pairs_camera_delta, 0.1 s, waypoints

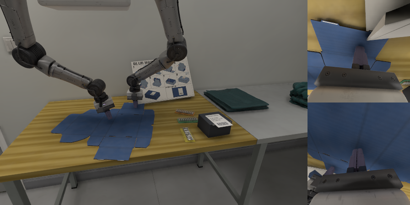R -243 74 937, 25 86 46, -90 37 -21, 0. L -117 18 1118, 1 90 43, 100 1 -5, 0. Base. Camera 480, -1 -92 -40

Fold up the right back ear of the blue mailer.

R: position x=-61 y=-13 z=+33 rotation rx=-3.1 ry=-5.6 rz=+6.8 grip=+5 | L: position x=+0 y=+2 z=+1 rotation rx=-0.2 ry=-0.1 rz=+0.1 | base forward=+0 left=+0 turn_left=+0.0
